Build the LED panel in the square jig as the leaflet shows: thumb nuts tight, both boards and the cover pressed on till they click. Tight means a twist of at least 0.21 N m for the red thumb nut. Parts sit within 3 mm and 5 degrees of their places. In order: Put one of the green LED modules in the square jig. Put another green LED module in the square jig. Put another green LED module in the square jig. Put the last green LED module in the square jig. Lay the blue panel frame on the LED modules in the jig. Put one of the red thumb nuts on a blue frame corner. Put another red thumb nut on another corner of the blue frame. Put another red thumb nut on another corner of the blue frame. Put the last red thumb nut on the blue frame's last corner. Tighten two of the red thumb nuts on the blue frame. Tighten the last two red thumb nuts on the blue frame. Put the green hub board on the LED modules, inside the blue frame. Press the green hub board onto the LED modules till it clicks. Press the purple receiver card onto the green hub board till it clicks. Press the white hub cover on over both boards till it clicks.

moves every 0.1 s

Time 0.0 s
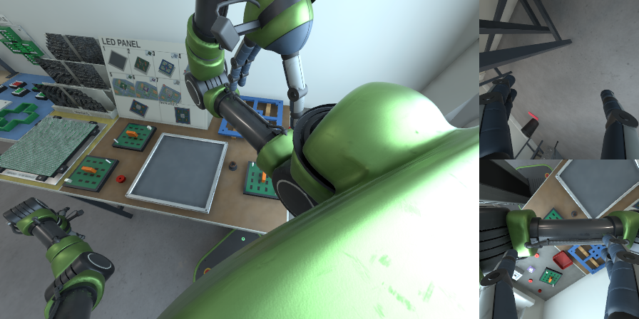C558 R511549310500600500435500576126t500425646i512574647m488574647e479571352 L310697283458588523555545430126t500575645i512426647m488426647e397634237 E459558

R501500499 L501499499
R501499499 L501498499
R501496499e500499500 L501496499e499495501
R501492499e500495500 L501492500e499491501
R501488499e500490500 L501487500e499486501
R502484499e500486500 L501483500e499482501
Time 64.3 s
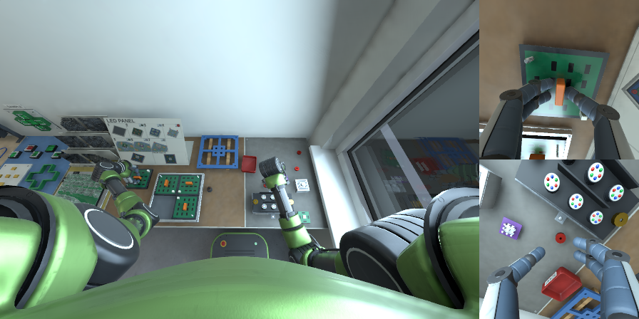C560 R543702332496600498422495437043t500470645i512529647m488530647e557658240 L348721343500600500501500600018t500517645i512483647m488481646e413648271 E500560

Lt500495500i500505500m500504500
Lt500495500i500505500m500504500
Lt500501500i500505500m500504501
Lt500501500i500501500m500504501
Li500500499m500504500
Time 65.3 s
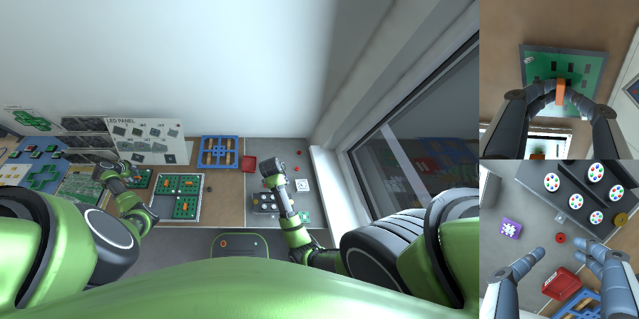C560 R543702332496600498422495437043t500470645i512529647m488530647e557658240 L348721343500600500501500600006t500513645i512489646m488490647e413648271 E500560

Lt500464476i500528485m500528483
hold
Lt500466477i500528484
L501497499
L501492499500500500500
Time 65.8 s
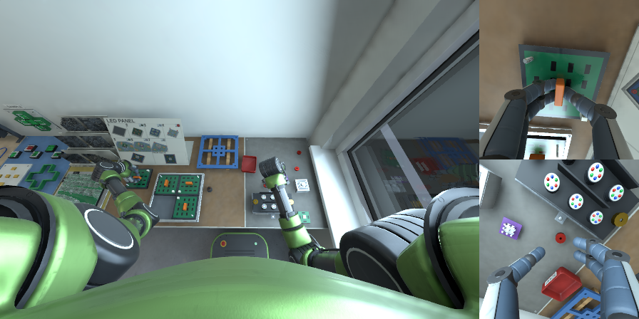C560 R543702332496600498422495437043t500470645i512529647m488530647e557658240 L348721343500600500501500600005t500512644i512490646m488490646e413648271 E500560

L501484499
L502469498
L505457495
L515450485499500500500t500467478i500529484m500529483
L527452475
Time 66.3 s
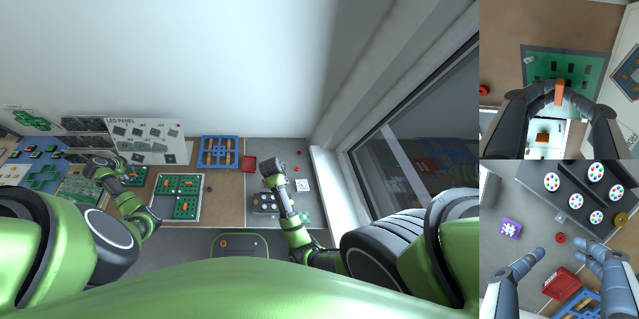C560 R543702331496600498422495437043t500470645i512529647m488530647e557658240 L351707341500600500501500600005t500512644i512489646m488490646e416650268 E500560

L540465462498500500500
L550479452498500500500
L557490446497500500500
L560496444
L560498444497500500500
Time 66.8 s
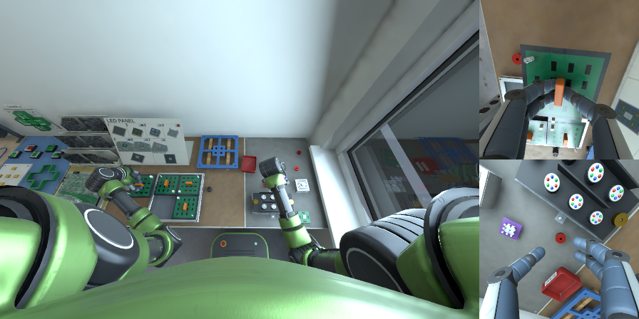C560 R543702332496600498422495437043t500470645i512529647m488530647e557658240 L371700322499600497501503600005t500512644i512489646m488490646e435657253 E500560

L560501444
L557507446497501499500
L552515451
L538525464
L524532477499500500500
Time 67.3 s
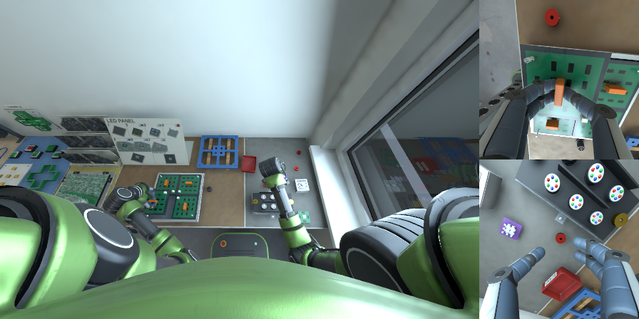C560 R542702332496600498422495437043t500470645i512529647m488530647e556658241 L391705303500600495502505600005t500512644i512489646m488490646e456657235 E500560

L512530488t500468479
L505524495
L502514498
hold
hold
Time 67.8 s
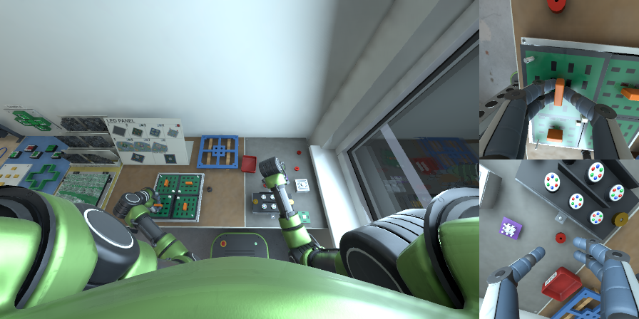C560 R543702332496600498422495437043t500470645i512529647m488530647e557658240 L394713301500600494501506600005t500512644i512489646m488490646e460656232 E500560

hold
L500499499
hold
L500500499
L501502498
L501504498
L501506498
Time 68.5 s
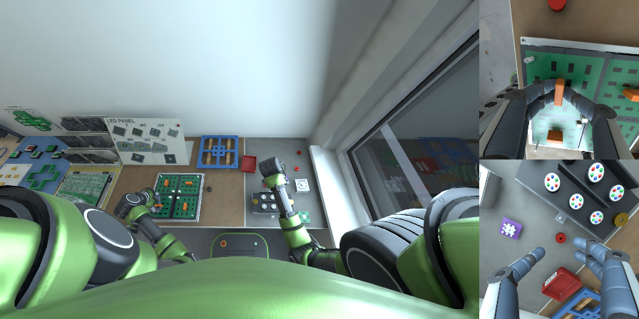C560 R543702332496600498422495437043t500470645i512529647m488530647e557658240 L394714301500600494501506600005t500512644i512489646m488490646e460656232 E500560

L501506499
L502505500
L502505501
L502505500
L501506499
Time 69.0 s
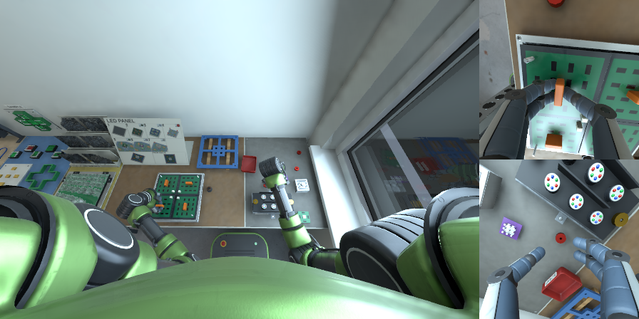C560 R543702332496600498422495437043t500470645i512529647m488530647e557658240 L394717301499600494501506600005t500512644i512489646m488490646e460656232 E500560

L501506499t500468480i500530483m500530482
L500506498
L500504499
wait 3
Lt500483492i500516493m500516493
Lt500499500i500501500m500501500
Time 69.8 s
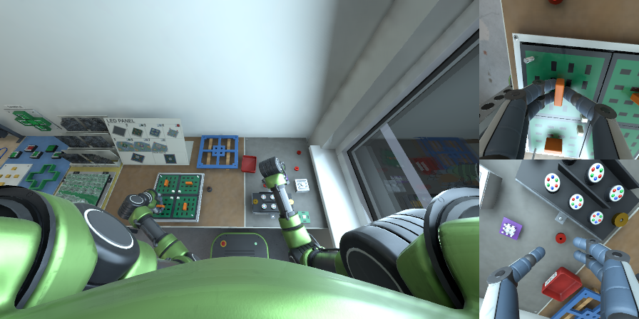C560 R542702332496600498422495437043t500470645i512529647m488530647e557658241 L394719301499600494501506600006t500513644i512489646m488489647e460656232 E500560

Lt500501500i500499500m500499500
Lt500502500i500497500m500497500
Lt500503499i500497499m500497499
Lt500508500i500491500m500490500
Lt500520501i500483501m500482500
Lt500532500i500476501m500476500
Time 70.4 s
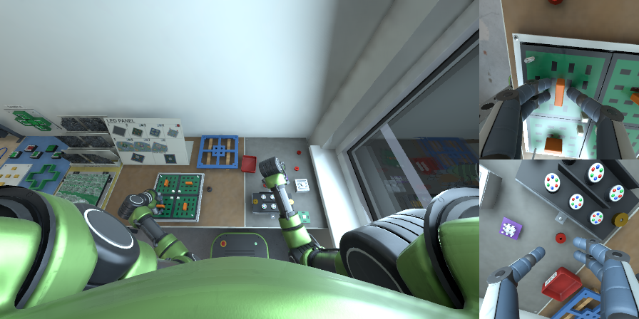C560 R542702332496600498422495437043t500470645i512529647m488530647e557658241 L394719301499600494501506600030t500524645i512477647m488476647e460656232 E500560

Lt500542498i500473501m500473500
Lt500547494i500472500m500472500
L500501499499499500500t500545491i500474500m500474500
Lt500524495m500483499
Lt500496503
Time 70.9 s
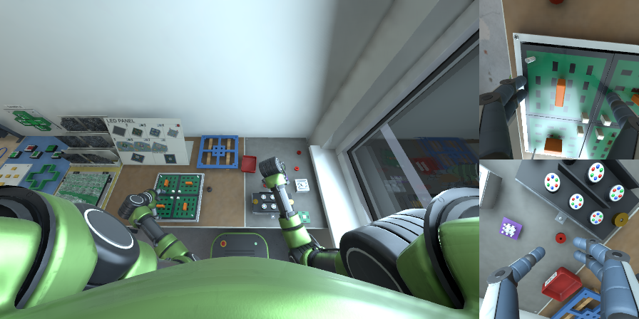C560 R543702332496600498422495437043t500470645i512529647m488530647e557658240 L394719301500600493501507600123t500581638i512441647m488441647e460656232 E500560

Lt500483507i500497499
hold
Lt500490503
L501496499t500493502
L501490499t500493502
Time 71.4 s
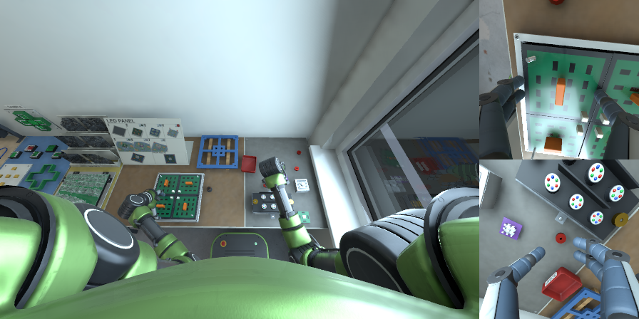C560 R542702332496600498422495437043t500470645i512529647m488530647e557658241 L394719301500600494500506600107t500564645i512440647m488439646e460656232 E500560

L503478502500502500500
L506463507500503500500t500499500
L517459519500508500500t500502499
L530466536501513499500
L542479550501519499500t500502500
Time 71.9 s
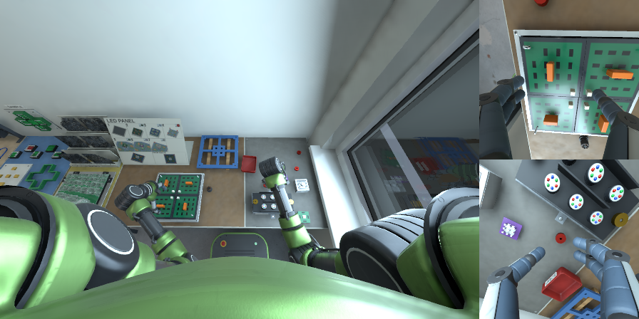C560 R542702332496600498422495437043t500470645i512529647m488530647e557658241 L400706309499600494510506599105t500562645i512439647m488439646e458656231 E500560

L548490560501522498500
L552496564501524498500
L553499565502524498500
L554500565502524498500
L554500565502524498500
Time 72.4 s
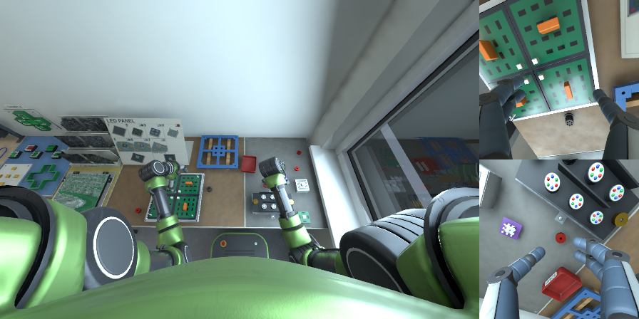C560 R543702332496600498422495437043t500470645i512529647m488530647e557658240 L421704334499600495542505590106t500562646i512439647m488439646e447658240 E500560

L554499566502524498500
L554499566502524498500
L554499566502524498500
L554500566502525498500
L554500565502525498500
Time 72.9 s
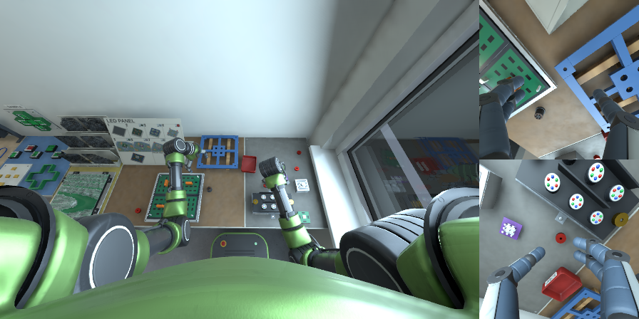C560 R542702332496600498422495437043t500470645i512529647m488530647e557658240 L442704361499600497570503571106t500562646i512439647m488439646e442656262 E500560

L554499565502524499500
L552499562502523499500
L548499558502522499500
L540503549502518499500
L531510537502514499500
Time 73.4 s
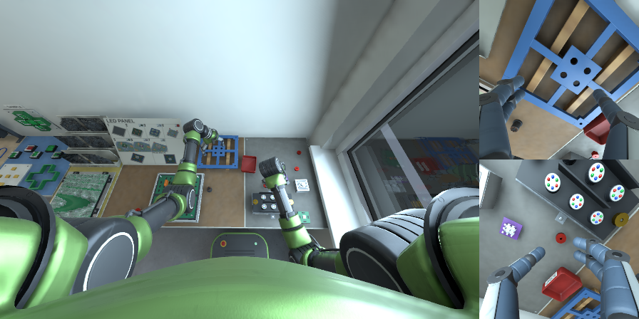C560 R542702331496600498422495437043t500470645i512529647m488530647e557658240 L462705385499600499589501546106t500562646i512439647m488439646e445646289 E500560

L520516524501509499500
L511519512
L504515504
L501509500
hold
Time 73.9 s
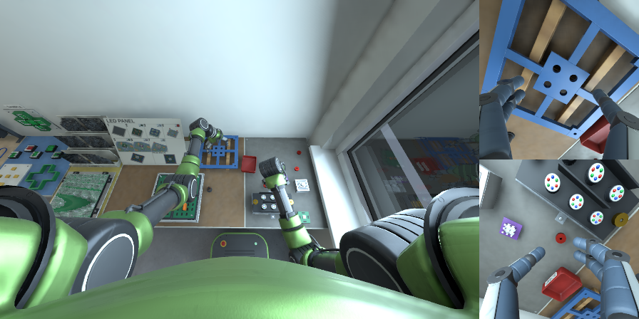C560 R542702331496600498422495437043t500470645i512529647m488530647e557658239 L466711390500600499591500541106t500562646i512439647m488439646e447641298 E500560

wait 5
L499499499
hold
hold
hold
L500509497501501500500t500496500i500504500m500505500
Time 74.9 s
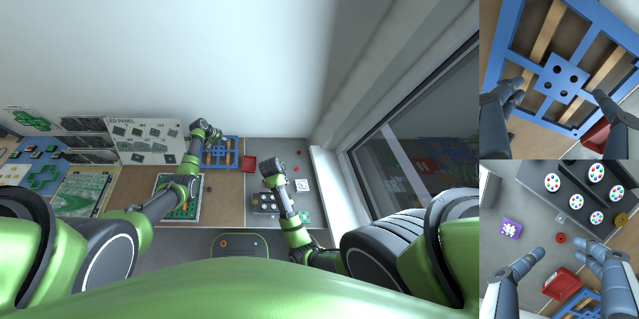C560 R542702331496600498422495437043t500470645i512529647m488530647e557658240 L465712390500600499591500541106t500562646i512439647m488439646e447641298 E500560

L501519495i500505500m500506500
L501524495t500496500i500505500
L501521497500501500500t500496500i500505500m500506500
L500513498t500496500i500505500m500506500
Lt500495500i500505500m500501500
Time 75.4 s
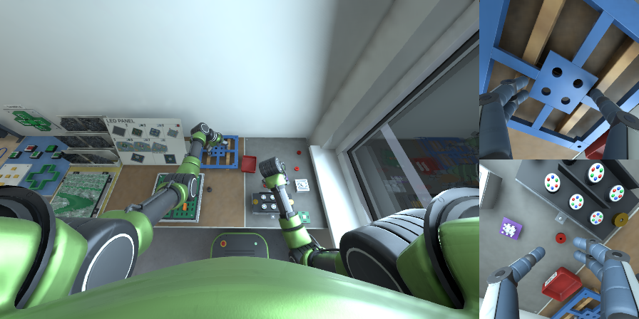C560 R542702331496600498422495437043t500470645i512529647m488530647e557658240 L466719389500600500592500540095t500557646i512445646m488445646e447640299 E500560

Lt500495500i500505500
Lt500495500i500506500
Lt500495500
Lt500501500i500506500
Lt500501500i500506500
